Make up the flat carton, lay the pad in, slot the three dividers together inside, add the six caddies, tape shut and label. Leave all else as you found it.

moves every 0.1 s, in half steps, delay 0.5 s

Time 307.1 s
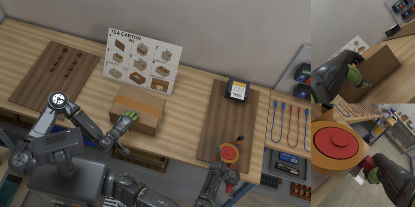C560 R611895375495600507600505498000t501551616i519531578m505542579r492527577l481527576e550825308 L492880441536579550455562436073t515497625i521409625m504408625r488409621l473407608e403840445

R499524502504502498500 L483468505487502510500i500504501e473526509
R497534500503504500500 L458450521486504515500i499499500m500522495e445498518
R497536500503504500500 L438440537485506519500i499496500m500508497e424466519
R496534499 L424442545484508520500m499481504e408456517
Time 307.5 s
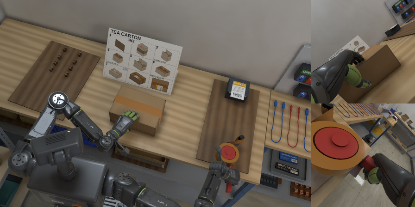C560 R611895375495600508600505498000t501551616i519531578m505542579r492527577l481527576e550825308 L491880441535579550454561436073t515497625i521410625m504408625r488409621l473407608e403840445

R498524499504502498500 L420448547484508520500m500475505e407454508
R498514499 L419452548486508522500m499477504e408458501
R498502499 L422452548486508522500m500488501e412458495
L421454549484508520500
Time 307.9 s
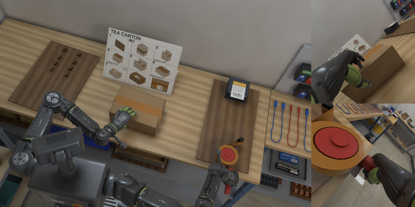C560 R611902375496600509600505497000t501551616i519531578m505542579r492527577l481527576e551826309 L486873443530585544449553433057t515497625i521413626m505437620r488409621l473407608e396843447

L421456552482514519500
L422462558480522520500
L424466565478530518500
L427468567475536516500
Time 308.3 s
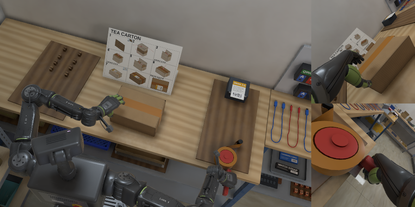C560 R611907375496599510600504495000t501551616i519531578m505542579r492527577l481527576e552827310 L469862453518593533437536431071t515497625i521410626m504412625r488409621l473407608e375834449

L433472562477536513500
L444476552480530510500
L462484536487522507500
L480492515
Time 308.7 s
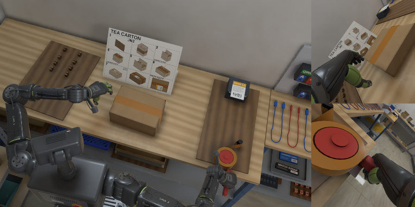C560 R611907375496599510600504495000t501551616i519531578m505542579r492527577l481527576e552827310 L452854465507598518425517436072t515497625i521410626m504410625r488409621l473407608e357829446

L494498501499504502500
hold
hold
hold
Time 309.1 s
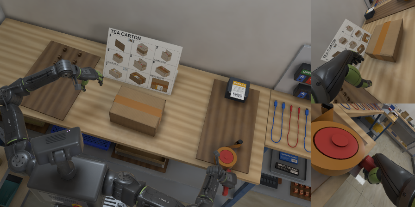C560 R611907375496599510600504495000t501551616i519531578m505542579r492527577l481527576e552827310 L438848477501600501411502454072t515497625i521410626m504410625r488409621l473407608e350830444

hold
L494500501
R497494498
hold
hold
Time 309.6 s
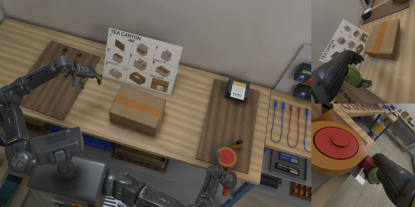C560 R611907375496599510600504495000t501551616i519531578m505542579r492527577l481527576e552827310 L437848478500600499410500457072t515497625i521410626m504410625r488409621l473407608e351830445

hold
R498496499500500500500t502507498i500499497m500498496r500499496l502500498
Rt500501500i500500499m500499500r500500499l500500499
R497494500500500500500t500498500i500501501m500501500r500501501l499501501
R497494500500502500500t499497500i500502502m500502501r499502501l499501501
R498494499497506498500i500502501l499502501
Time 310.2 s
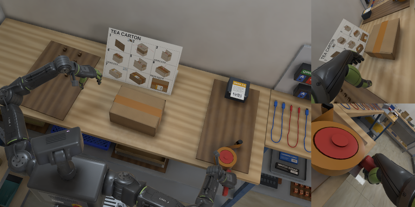C560 R611907375496599510600504495000t501551616i519531578m505542579r492527577l481527576e552827310 L437848478500600500410500457072t515497625i521410626m504410625r488409621l473407608e350830444

R500490497492508497500r500502501
R498490499491510495500t500485504i501509526m500504523r498515524l496522523
R497492500489510494500t505477506i502533542m499517537r497538539l495537529
R497494500492508497500t511472506i503531537m500523537r496529532l494533524
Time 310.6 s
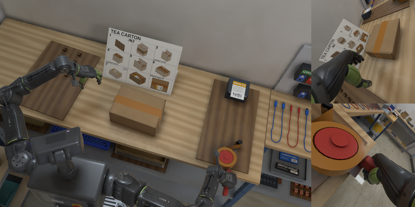C560 R611907375496600508600504495000t502549617i519531579m505542580r492527579l480528578e552827311 L437848478500600500410500457072t515497625i521410626m504410625r488409621l473407608e350830444

R498494499t508485503i502524518m500518519r498524517l497517508
R498482496500504500500t506495501i499511505m499511506r500512506l499510502
R498466493500508500500t503501500i499507503m499507504r500510504l499508501
R496450492500510500500t503500500i499507502m499506503r500508503l499508501
